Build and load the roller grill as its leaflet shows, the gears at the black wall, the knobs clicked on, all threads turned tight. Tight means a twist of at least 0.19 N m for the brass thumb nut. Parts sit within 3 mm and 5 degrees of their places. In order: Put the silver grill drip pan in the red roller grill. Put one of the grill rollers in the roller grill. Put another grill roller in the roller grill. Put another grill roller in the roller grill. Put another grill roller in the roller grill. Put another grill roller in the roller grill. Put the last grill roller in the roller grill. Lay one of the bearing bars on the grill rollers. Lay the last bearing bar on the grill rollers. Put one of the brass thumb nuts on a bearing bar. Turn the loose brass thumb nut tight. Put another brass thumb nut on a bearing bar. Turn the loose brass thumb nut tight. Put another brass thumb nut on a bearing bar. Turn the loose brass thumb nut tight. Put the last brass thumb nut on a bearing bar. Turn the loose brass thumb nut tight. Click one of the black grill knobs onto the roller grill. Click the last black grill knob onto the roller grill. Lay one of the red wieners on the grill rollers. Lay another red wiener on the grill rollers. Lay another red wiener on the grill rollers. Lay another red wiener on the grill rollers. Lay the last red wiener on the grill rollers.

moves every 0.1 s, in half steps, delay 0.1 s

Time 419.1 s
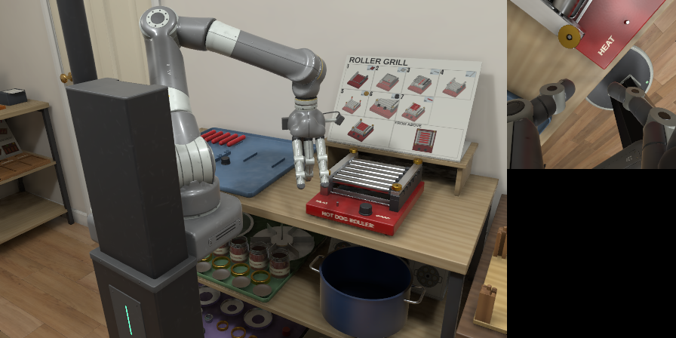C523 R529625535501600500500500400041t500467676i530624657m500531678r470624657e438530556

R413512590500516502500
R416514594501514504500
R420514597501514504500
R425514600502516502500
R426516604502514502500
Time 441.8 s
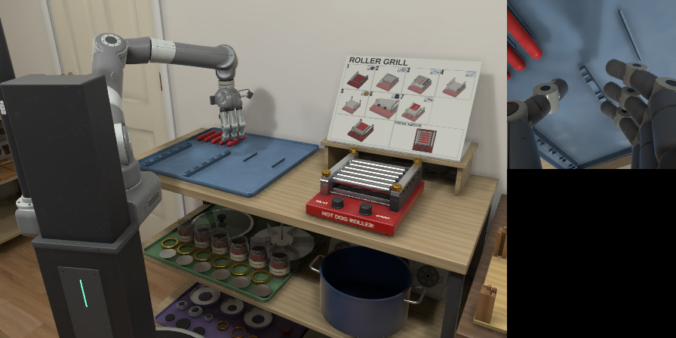C523 R472635652500600499539500408043t500459676i530525678m500525678r470524678e385550609

R506514568502462500500t500513500
R508512566502464500500t500503499i500497500m500497500r500498500
R507512562502468500500t500511496i500493498m500493498r500493498
R506512556502470500500t500503499i500499500m500499500r500499500
R504510548502474500500t500511498i500496499m500496499r500497499
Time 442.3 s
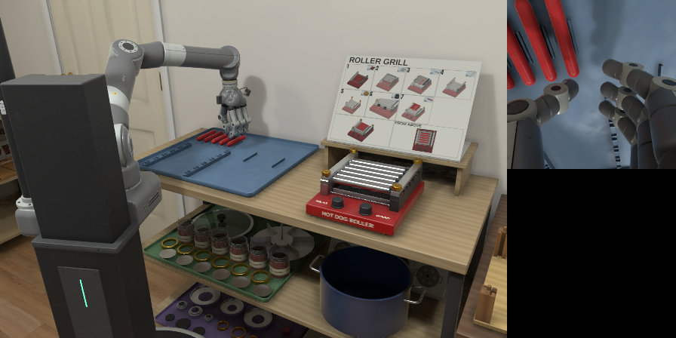C523 R475639672500600499571500429022t500474674i530519677m500519677r470520677e398557614

R504506538502480500500t500499502i500504501m500504501r500503501
R504506530502482500500t500501500i500501500m500501500r500500501
R503504524502486500500t500497502i500504501m500503501r500503501
R502504518502492500500
R500502510502496500500
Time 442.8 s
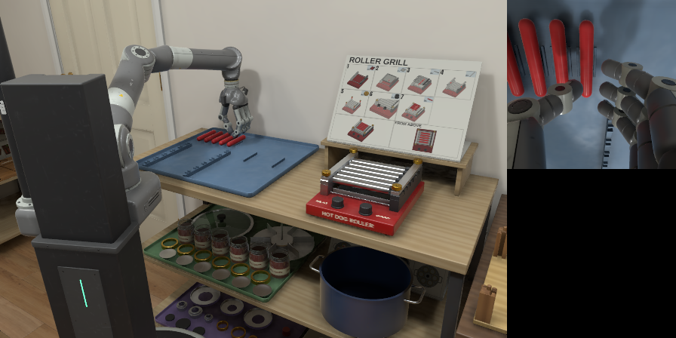C523 R476641681500600499582500442020t500477675i530521678m500521678r470521678e403561615

Rm500501500
R500500500
hold
hold
R500510498500498500500
R498522498
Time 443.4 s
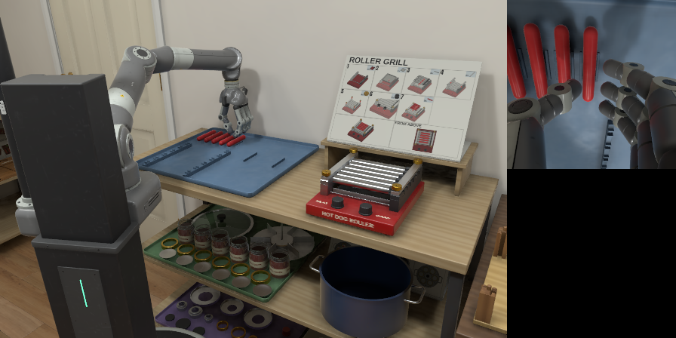C523 R476641682500600500583500444023t500475676i530522678m500522678r470522678e404561615

R498534498
R498538498
R498534498
R498524500e495516507
R500512500
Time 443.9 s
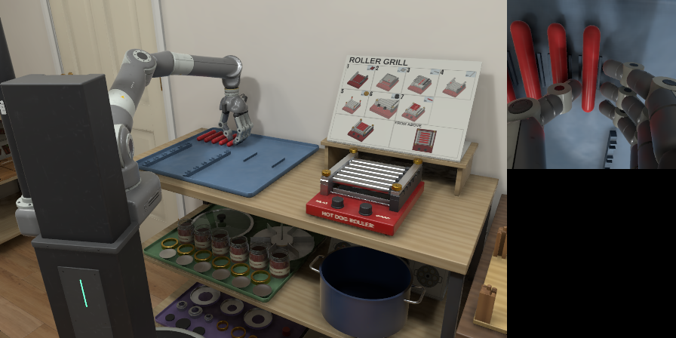C523 R475649682500600500583500444023t500475676i530522678m500522678r470522678e403564617

hold
hold
Rt500503500i500496500m500496500r500496500
Rt500504500i500494500m500495500r500495500
Rt500504500m500495500r500495500
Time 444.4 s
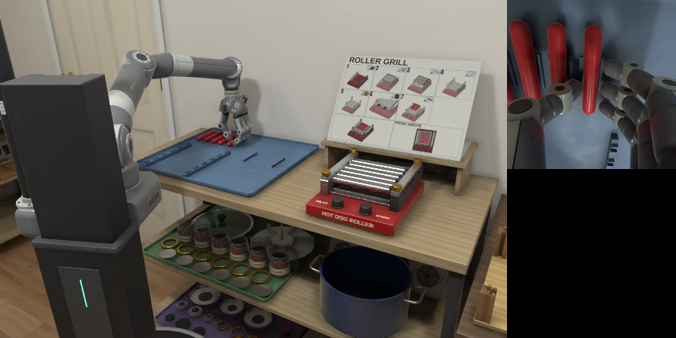C523 R475650682500600501583501445022t500476676i530522678m500522678r470522678e402565617

Rt500504500i500494500m500495500r500495500
Rt500504500i500494500m500495500r500495500
Rt500499500i500499500m500499500r500498500
Rt500503499i500499499m500499499r500499499
Rt500507498i500498499m500498499r500498499
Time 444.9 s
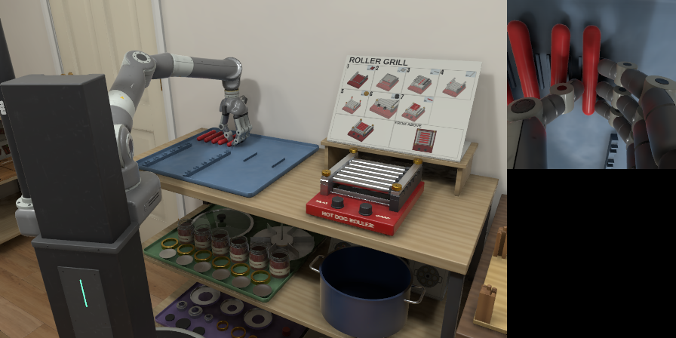C523 R475650682500600501583500444015t500478676i530516679m500516679r470516679e402565617

Rt500509497i500497499m500497499r500497499
Ri500496499m500497499r500497499
hold
hold
R503486497
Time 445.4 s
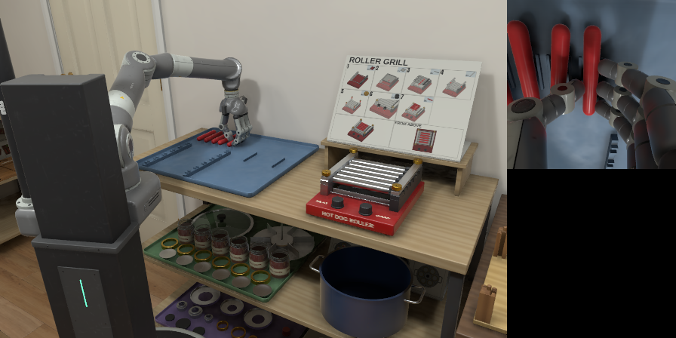C523 R475650682500600500583500444014t500479676i530516678m500516678r470516678e402565617

R508468490498496500500
R527456466500488498500
R548458439500480498500
R563460419498474498500
R573462409497470497500
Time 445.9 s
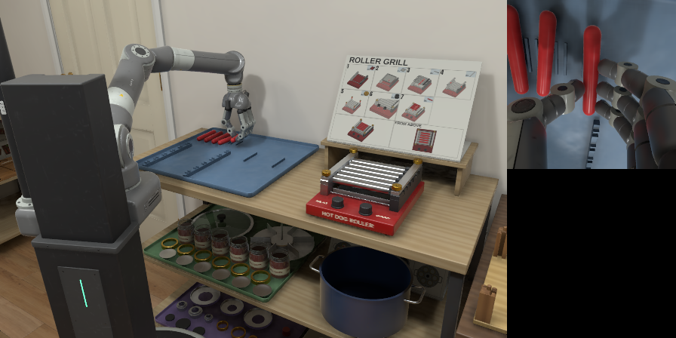C523 R481643674501600500588499452014t500479676i530516678m500516678r470516678e403558614

R574466405497470497500e522452471
R574468405497470497500e525458472
R574470405497470495500
R574470405499470494500
R574470405499468494500
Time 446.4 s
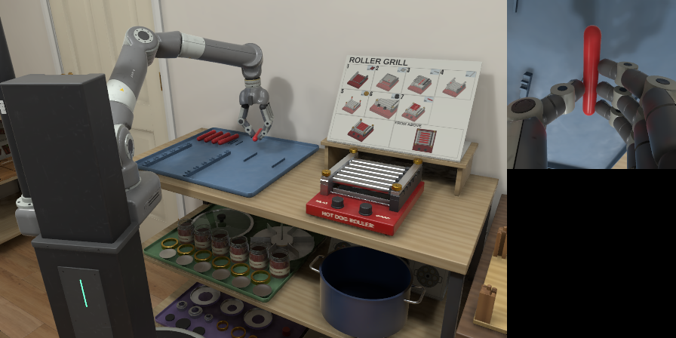C523 R500634648505600499598495479014t500479676i530516678m500516678r470516678e410544605

R574472405499468494500
R576472404499470496500
R576474406499470496500
R580474405499470494500e549478461
R578476408501468494500e550482459
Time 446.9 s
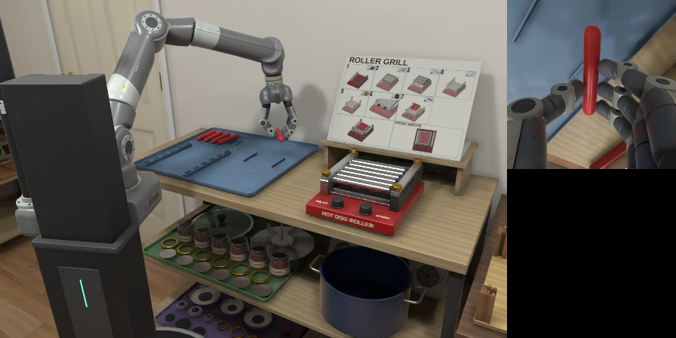C523 R521626621509600501599491509014t500479676i530516678m500516678r470516678e422533593

R580476407501468496500e556484455
R582478407501468496500
R585480410501468496500
R586482412503468495500
R590484415503468493500
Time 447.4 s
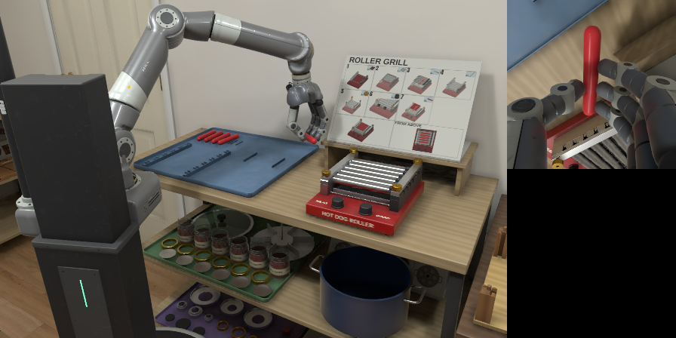C523 R543620595512599506591486539014t500479676i530516678m500516678r470516678e439530580

R595488416503468493500
R598492422503468495500
R600496423503466495500e591546446
R601502427505466495500e594558441
R598508432505468495500
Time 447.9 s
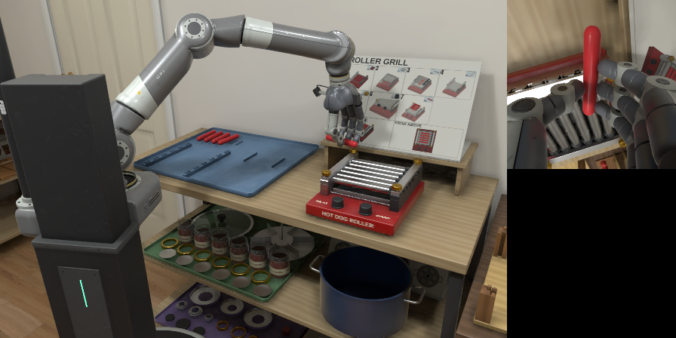C523 R569617573513598512574482565014t500479676i530516678m500516678r470516678e461537565

R588516440505472495500
R574524452505478497500
R551528469503484497500
R527530484502490498500
R509520496
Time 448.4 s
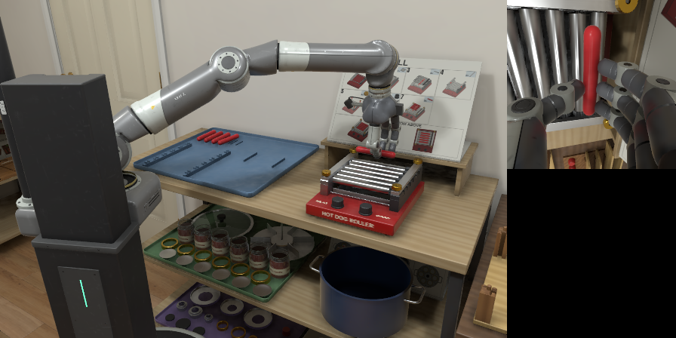C523 R590622557511598518556478580014t500479676i530516678m500516678r470516678e483558547

hold
R500500502
hold
hold
R498506500
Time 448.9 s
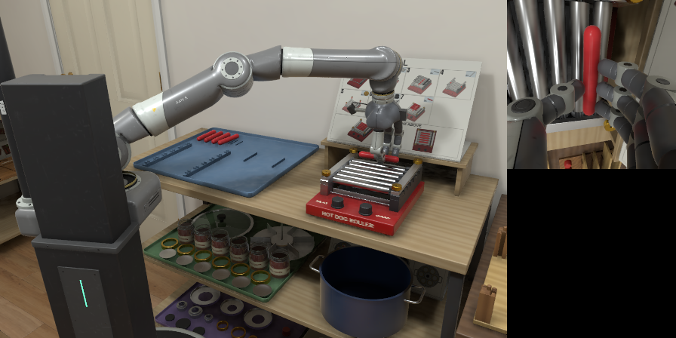C523 R591624557512597519554478581014t500479676i530516678m500516678r470516678e484560546

R498514498500502500500
R498518500502504500500
R496518499
R498510498
hold
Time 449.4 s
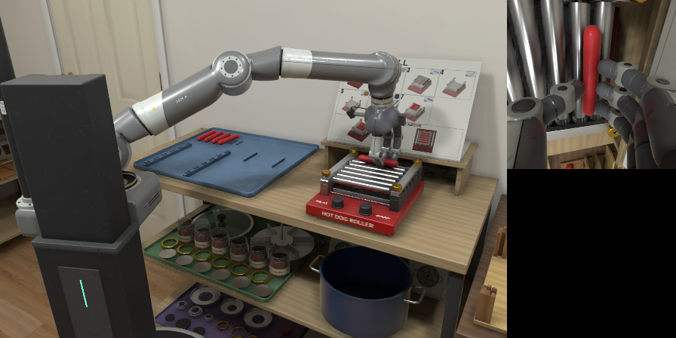C523 R591628557512597520555477580014t500479676i530516678m500516678r470516678e483558547

hold
hold
Rt500504499i500497499m500498499r500498499
Rt500501500i500499500m500499500r500499500
Rt500499500i500501500m500501500r500501500
Rt500498500i500503500m500503500r500503500
